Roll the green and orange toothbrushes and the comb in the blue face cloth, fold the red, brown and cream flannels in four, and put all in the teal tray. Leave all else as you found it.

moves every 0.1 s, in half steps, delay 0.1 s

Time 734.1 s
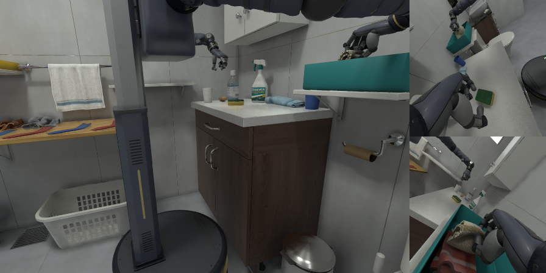C515 R626489429487589543474455585000t517537605i518558608m506545562r490543556l478542551e566459373 L522487568500600500438500578024t517480606i516425608m506457574r490460566l478461559e431434589

R504518484492498497500
R506518485492498497500
R505518489490500497500
R503520490488500496500
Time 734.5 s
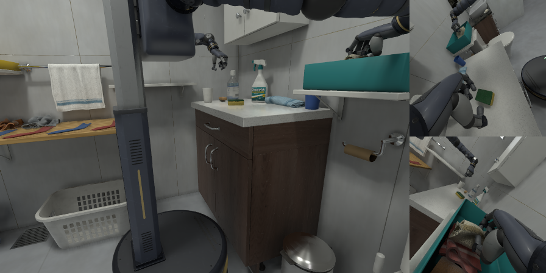C515 R627493425488592538473461588000t517537605i518558608m506545562r490543556l478542551e566459374 L522487568500600500438500578024t517480606i516425608m506457574r490460566l478461559e431434589

R501520491488498496500
R503520492486498495500
R504520495486498495500
R500520497486498495500
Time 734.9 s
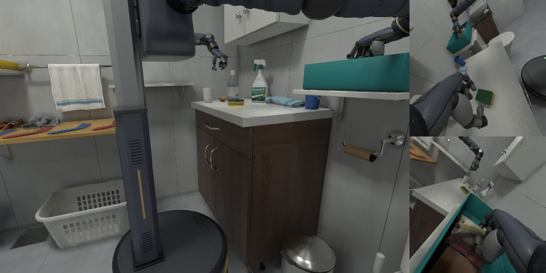C515 R628498423491596527470471591000t517537605i518558608m506545562r490543556l478542551e567458374 L522487568500600500438500578024t517480606i516425608m506457574r490460566l478461559e431434589

R498518499488498496500
R500516500488498496500
R500510500
R500506500496500499500
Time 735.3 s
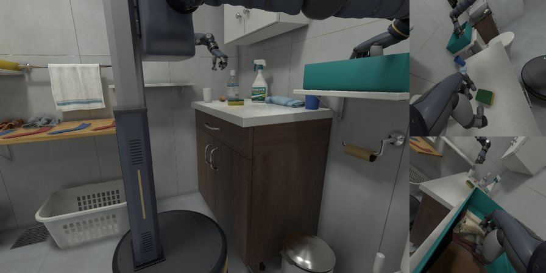C515 R628502422494598520468479593000t517537605i518558607m506545562r490543556l478542551e567459374 L522487568500600500438500578024t517480606i516425608m506457574r490460566l478461559e431434589

hold
hold
hold
R501500498
R501500496503498500500
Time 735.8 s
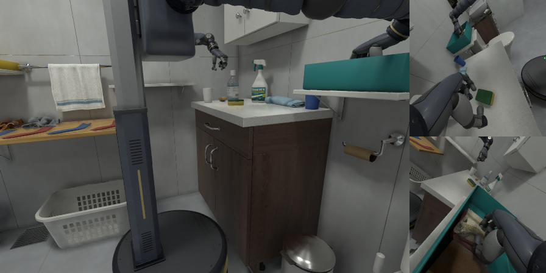C515 R628502422494598518469480593000t517537605i518558607m506545562r490543556l478542551e567459374 L522487568500600500438500578024t517480606i516425608m506457574r490460566l478461559e431434589

R502500494506498502500
R503500492508500503500
R503500492506500502500
R502500494504500501500
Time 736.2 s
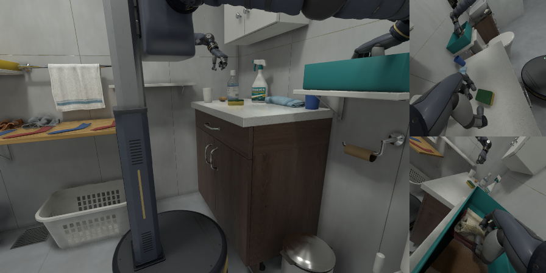C515 R628502421492597523468476592000t517537605i518558607m506545562r490543556l478542551e567459375 L522487568500600500438500578024t517480606i516425608m506457574r490460566l478461559e431434589

R502498494t501503498i501496497m500499503r500499502l500500501
R503498492t500491502i499509500m500498507r500498506l500499503
R503498492t499483501i498517500m500500508l501497506
R501500491t498483502i498517500m500501508l501498507
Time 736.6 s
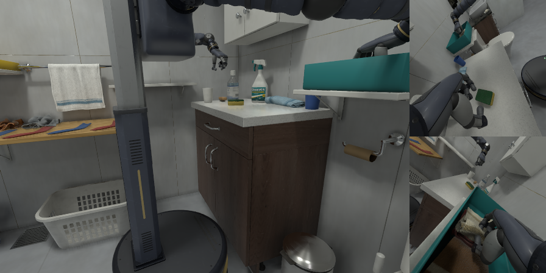C515 R629502419492597524468474591011t517529607i518566607m506543568r490541561l478540554e568458376 L522487568500600500438500578024t517480606i516425608m506457574r490460566l478461559e431434589

R501500491i498512500m500500507r500500502
R503498492t499495500i499504500m500499504r500500502
R502498494r500500502
R502498494i500499500r500500502
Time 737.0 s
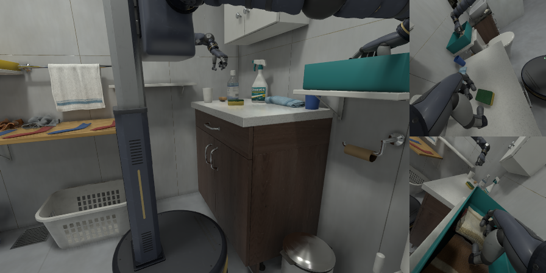C515 R629502418492597524468474591028t515518607i516577608m506543575r490541563l479539559e568458376 L522487568500600500438500578024t517480606i516425608m506457574r490460566l478461559e431434589

R503498492t501500499r500500502
R503500492r500500502
R501500491
R500498493
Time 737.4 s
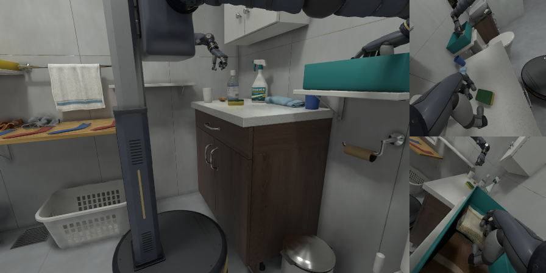C515 R630502416492597524468475591027t516518606i516577608m506543575r490541565l479539559e568457377 L522487568500600500438500578024t517480606i516425608m506457574r490460566l478461559e431434589

R502494494497500500500
R502490494496500499500
R503484492494500498500
R503480490491500496500
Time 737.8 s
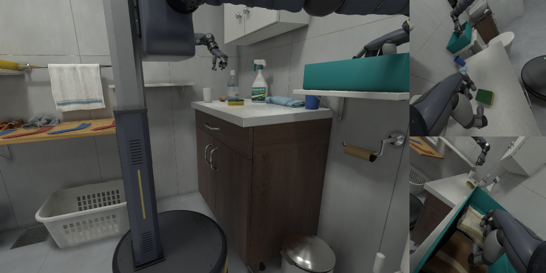C515 R631499414493597521468477592027t517518606i516577608m506543575r490541566l479539559e569455376 L522487568500600500438500578024t517480606i516425608m506457574r490460566l478461559e431434589

R503472490488502496500
R503466492488504496500
R501462498490504497500e496478482
R498460499490504497500
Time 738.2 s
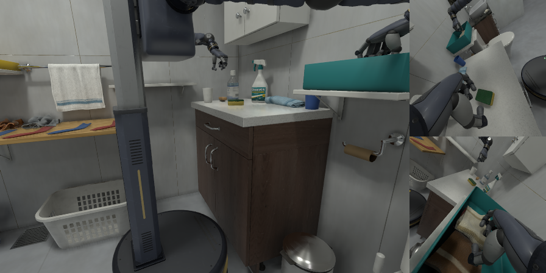C515 R631493412496599513470486594027t517518606i516577608m506543575r490541566l479539559e568452373 L522487568500600500438500578024t517480606i516425608m506457574r490460566l478461559e431434589

R499458502490506497500
R499460502492506497500
R499460502492506497500
R499462502491506499500
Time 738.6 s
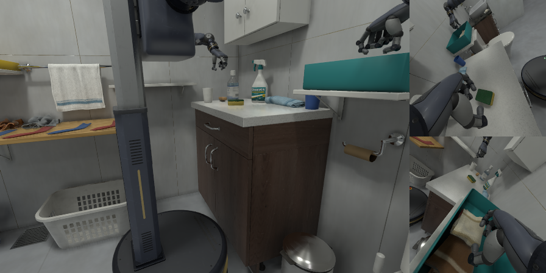C515 R631485412498600507473493596027t517518606i516577608m506543575r490541566l479539559e567448370 L522487568500600500438500578024t517480606i516425608m506457574r490460566l478461559e431434589

R499464502491506499500
R498468503492504497500
R499478502494502498500
R500488500
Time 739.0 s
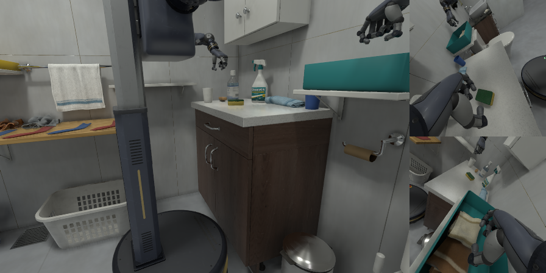C515 R631477413500600500476500597027t517518606i516577608m506543575r490541566l479539559e567445369 L522487568500600500438500578024t517480606i516425608m506457574r490460566l478461559e431434589

R499496502500502500500
R500498500
R500500500500500500500
hold
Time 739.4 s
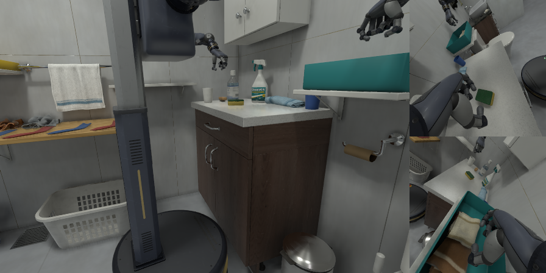C515 R631476413500600500478500597027t517518606i516577608m506543575r490541566l479539559e567445369 L522487568500600500438500578024t517480606i516425608m506457574r490460566l478461559e431434589

hold
hold
R500498507500502500500t499493507i499508509
R497496518500508500500t499489514i499510516
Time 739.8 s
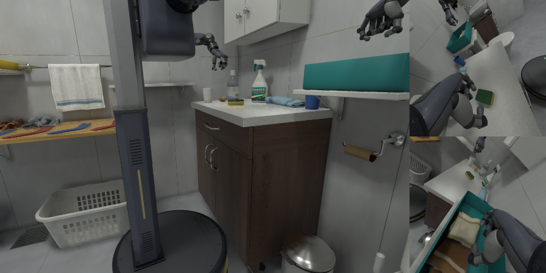C515 R631476413500600500478500598030t516516608i516578610m506543575r490541566l479539559e567445369 L522487568500600500438500578024t517480606i516425608m506457574r490460566l478461559e431434589

R494496533500514500500t500488515
R489494546500520500500t499494509i500503506
R488490558500526500500i500502502
R488490565500530500500e493502490
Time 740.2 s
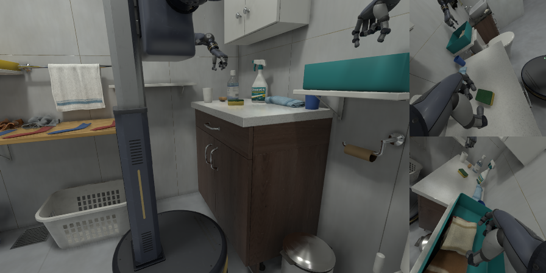C515 R629475423500600499493501600045t515505623i515588624m506543575r490541566l479539559e566447367 L522487568500600500438500578024t517480606i516425608m506457574r490460566l478461559e431434589

R487492569503532500500t500499501e496500492
R486492571503532500500
R486494571502530501500
R487494569500530500500t500497501i500504501
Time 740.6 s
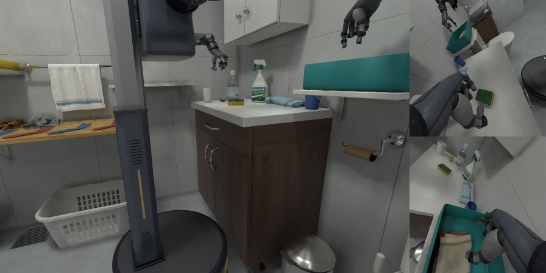C515 R626473439500600500516500599047t515505624i515589624m506543575r490541566l479539559e566447367 L522487568500600500438500578024t517480606i516425608m506457574r490460566l478461559e431434589

R489496571501530498500t499490501i500510501
R489498571503530500500
R486500571503530500500t500494500
R489502571501532498500
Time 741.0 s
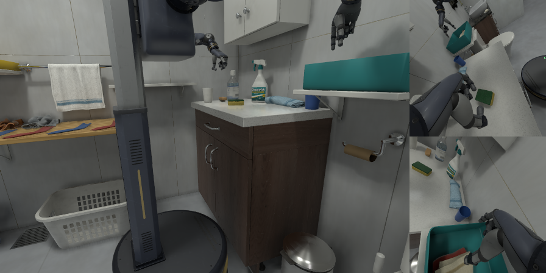C515 R623473454500600501539499592061t514495625i515599625m506543575r490541566l479539559e568448372 L522487568500600500438500578024t517480606i516425608m506457574r490460566l478461559e431434589

R489506571501532498500e514498532
R487506572501530498500e516494539
R489506573501530498500
R489510573503530500500
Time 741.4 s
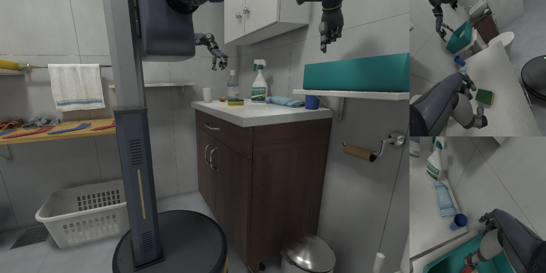C515 R621475472501600501562498579062t515495624i515599625m506543575r490541566l479539559e572447381 L522487568500600500438500578024t517480606i516425608m506457574r490460566l478461559e431434589

R489514573503530500500
R489516573501528498500
R489516573501528498500
R489520573501528498500t500498500i500502500
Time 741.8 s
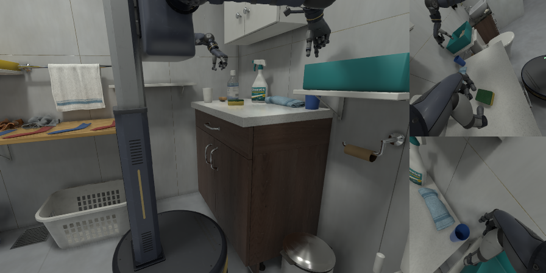C515 R619478487502600502576497565062t515495624i515599625m506543575r490541566l479539559e575449395 L522487568500600500438500578024t517480606i516425608m506457574r490460566l478461559e431434589

R489524573501526498500
R486526574501524498500t500498500
R486530574501522498500e497504576
R489532573501522498500
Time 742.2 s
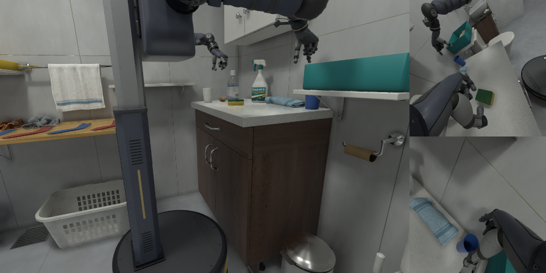C515 R616484505503600502587496548065t515492624i515601625m506543575r490541566l479539559e575450412 L522487568500600500438500578024t517480606i516425608m506457574r490460566l478461559e431434589

R488528568501520498500
R488526558500516497500
R494520540500512497500
R496512522501508498500
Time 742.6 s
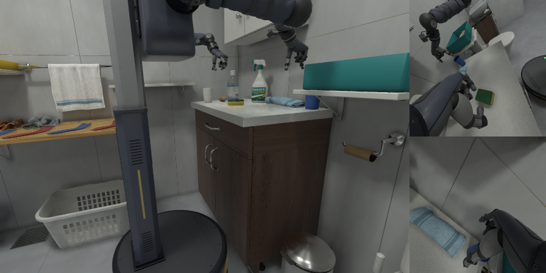C515 R614489516505600501592495538065t515492624i515601625m506543575r490541566l479539559e572452426 L522487568500600500438500578024t517480606i516425608m506457574r490460566l478461559e431434589

R499504509
hold
hold
hold
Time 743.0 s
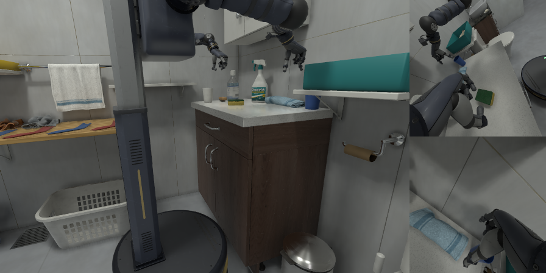C515 R614490517505600502593495537065t515492624i515601625m506543575r490541566l479539559e571452428 L522487568500600500438500578024t517480606i516425608m506457574r490460566l478461559e431434589

hold
Ri501501500m500500504r500499501
Rt500498499i503502499m499503520r500497512l501498505
Rt500497499i505504499m498525542r499508538l501500526
Rt500496499i505504499m498549544r495540553l497524546
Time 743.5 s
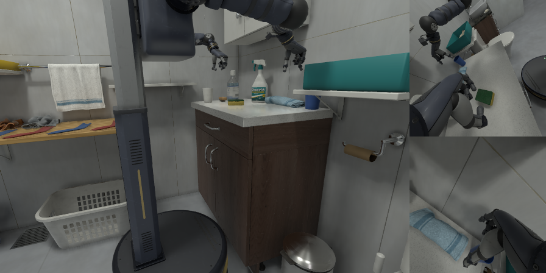C515 R614490517505600502593495537068t515491624i518601626m505547598r490537582l480536568e571452428 L522487568500600500438500578024t517480606i516425608m506457574r490460566l478461559e431434589

Rt500497499m499557528r498565541l492559539
Rr499550518l492562516
Rm500519500r501526501l497537498
Rr500512498l500515494
